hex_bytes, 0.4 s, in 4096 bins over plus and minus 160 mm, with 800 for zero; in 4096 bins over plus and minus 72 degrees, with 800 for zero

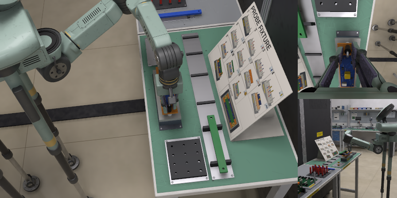R 12 1014 712, 0 100 0, -100 0 -9, 21. Camera 1918, -5 81 59, 100 6 0

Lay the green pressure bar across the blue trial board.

800801774800800800CE1
